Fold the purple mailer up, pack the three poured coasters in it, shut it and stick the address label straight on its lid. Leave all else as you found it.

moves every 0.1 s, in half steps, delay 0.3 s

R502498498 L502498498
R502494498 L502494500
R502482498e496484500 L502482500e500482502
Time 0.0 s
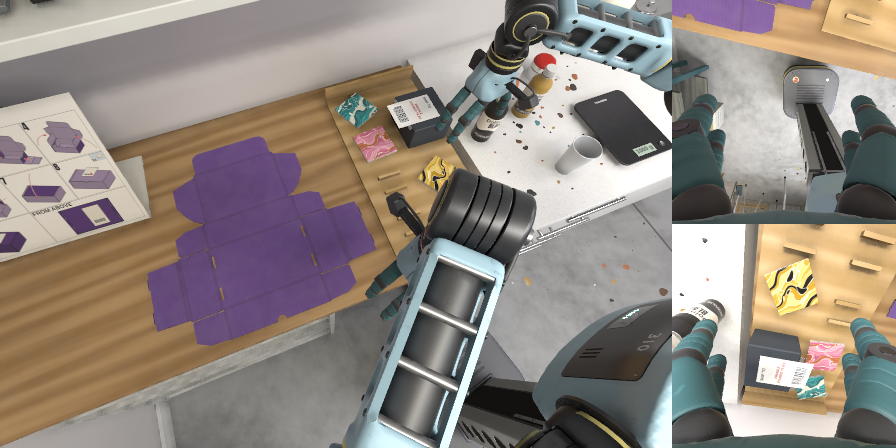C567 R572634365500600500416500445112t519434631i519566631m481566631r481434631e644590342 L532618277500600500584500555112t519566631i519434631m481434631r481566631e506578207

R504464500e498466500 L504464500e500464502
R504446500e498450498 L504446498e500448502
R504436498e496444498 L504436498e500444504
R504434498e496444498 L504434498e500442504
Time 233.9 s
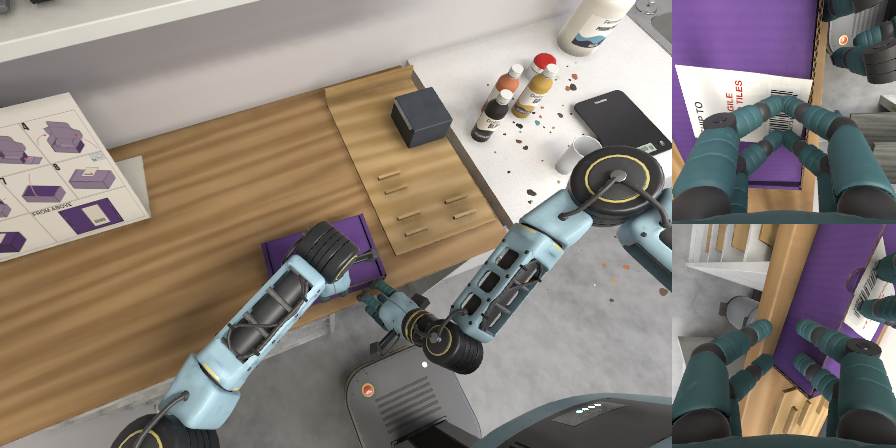C567 R522674279456577546446436556019t518482631i519518631m481517631r481482631e594596303 L499664287499600504530505405000t519503629i519493630m481494631r481504630e455611223

R543414503i500509500m500521498r500491500e543442519 L496452496t500528502i500473501m500474501r500526501e498486504
R545406527m500510499 L487456495t500531502i500472502m500472502r500532502e496482500
R545414553m500495500 L475466493i500474502m500474501e488482485
R547426573m500489501 L461478493i500486500r500515500
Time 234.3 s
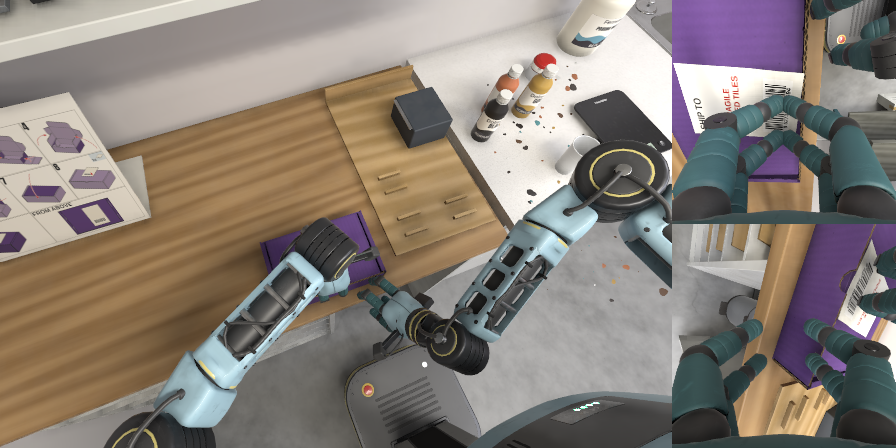C567 R524669279456577545446437556039t518472631i519527631m481533632r481473631e596594304 L499661287499600503530503405000t519506629i519494630m481494630r481505630e454609223

R551440587 L453484492
R555448592 L451486492
R558454596m500497500 L450486490m500499500
R555458592e610464491 L450486488
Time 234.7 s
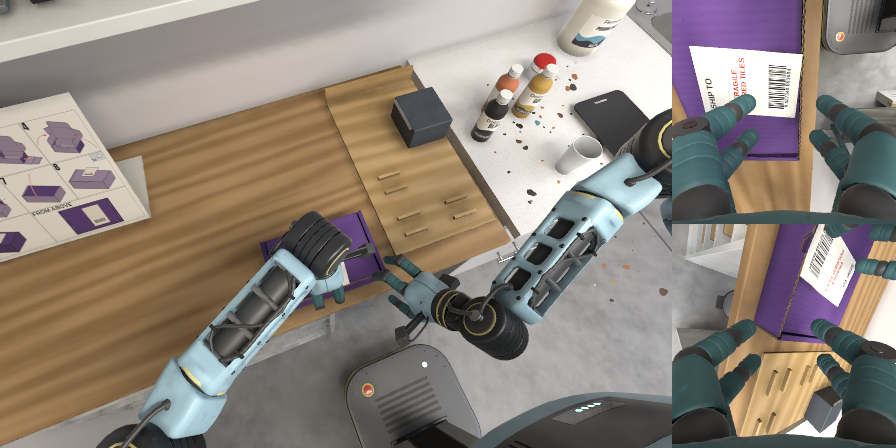C567 R531655286455577545446437556046t518468631i519531631m481538631r481469631e608582308 L495655286499600503530503405054t519536631i519466632m481466631r481535632e452606221

R540470566e573474489 L448486488
Re538484494 L448486490
L448486490
L446488490
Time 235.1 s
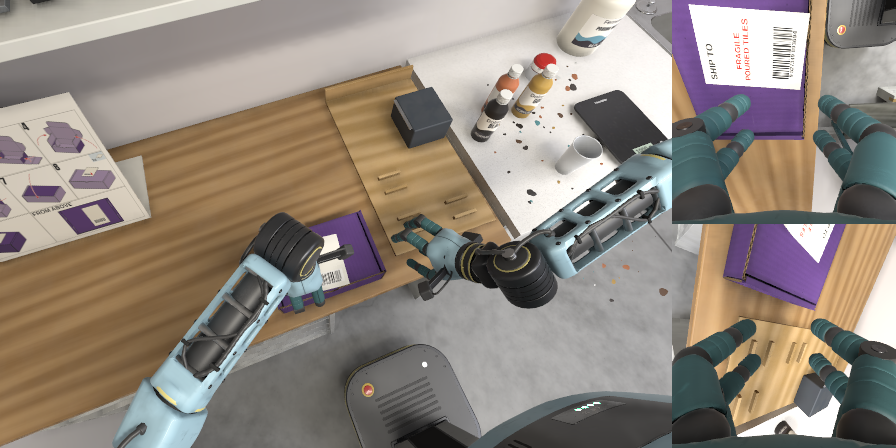C567 R540647302455577545446437556046t518468631i519531631m481532631r481469631e628576309 L486653284499600503530503405058t519537631i519463631m481463631r481537631e450604215

L448488490
L450486490
L450486488
L448486490
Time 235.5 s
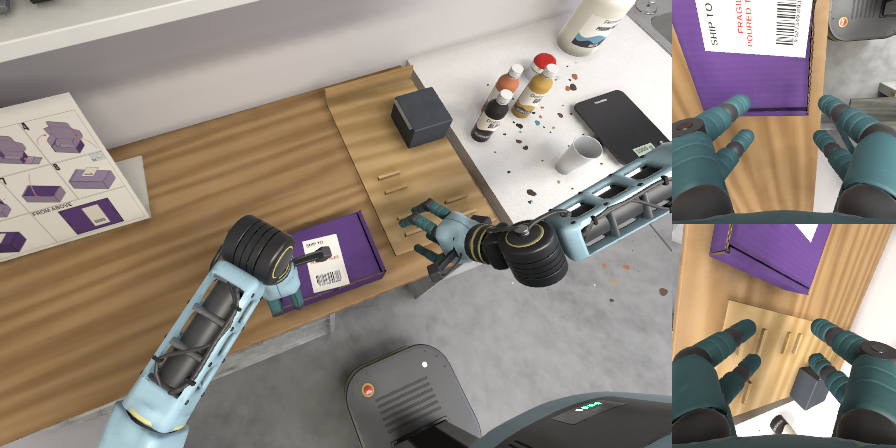C567 R542645307455577545446437556046t518468631i519531631m481532631r481469631e633574308 L477651283499600503530503405058t519537631i519463631m481463631r481537631e448602210

L448486490
L448486490
L450486490
L452486490
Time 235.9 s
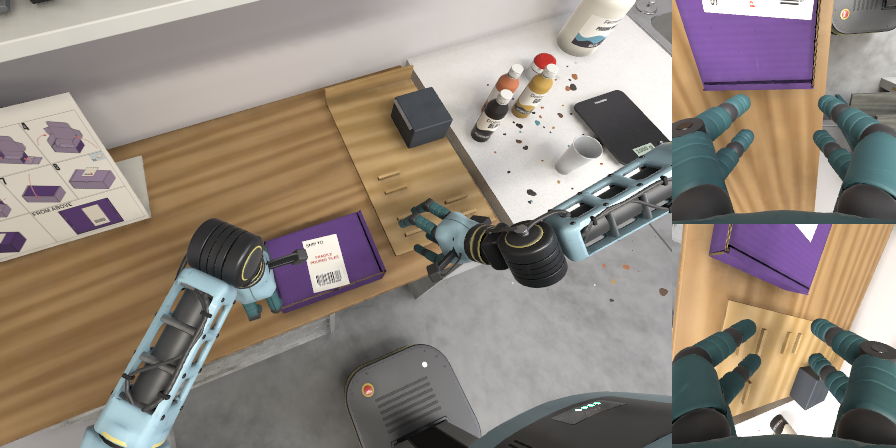C567 R542645307456577545446437556046t518468631i519531631m481532631r481469631e633574308 L468649281499600503530503405058t519537631i519463631m481463631r481537631e447600206

L467490492
hold
hold
hold
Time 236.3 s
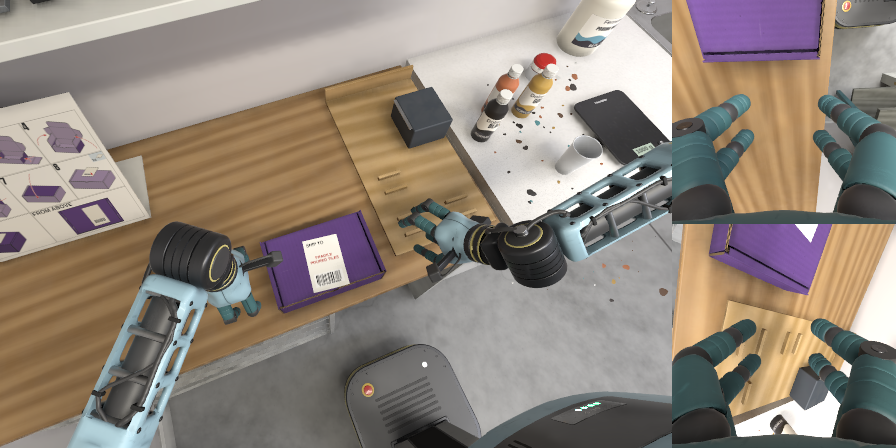C567 R542645307456577545446437556046t518468631i519531631m481532631r481469631e633574308 L459646279499600503530503405058t519537631i519463631m481463631r481537631e447598202

hold
hold
hold
R504498498
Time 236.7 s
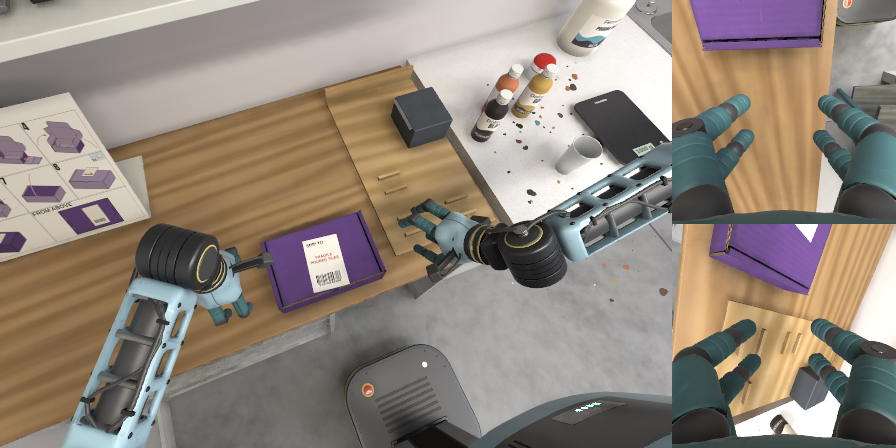C567 R542645307456577545446437556046t518468631i519531631m481532631r481469631e633574308 L457646279499600503530503405058t519537631i519463631m481463631r481537631e447598201

hold
hold
hold
hold
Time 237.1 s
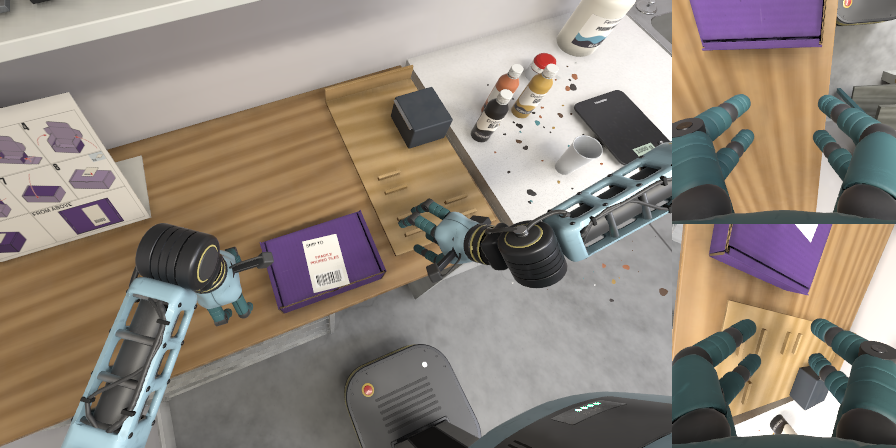C567 R542645307456577545446437556046t518468631i519531631m481532631r481469631e633574308 L457646279499600503530503405058t519537631i519463631m481463631r481537631e447598201

hold
hold
hold
hold
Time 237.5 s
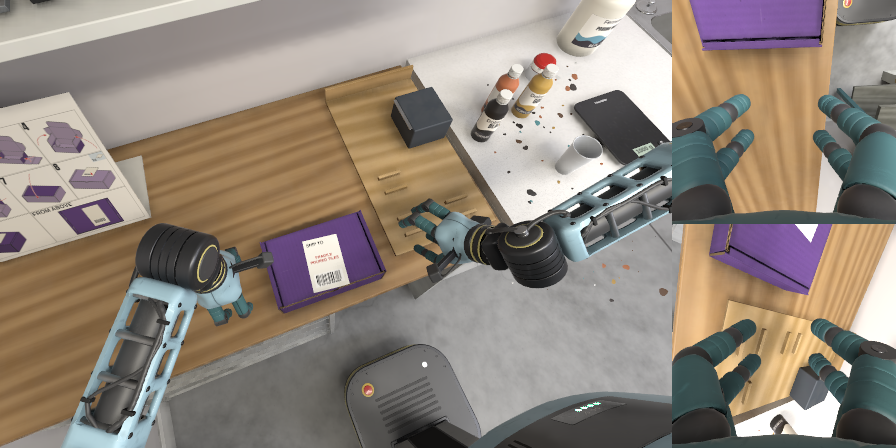C567 R542645307456577545446437556046t518468631i519531631m481532631r481469631e633574308 L457646279499600503530503405058t519537631i519463631m481463631r481537631e447598201

done
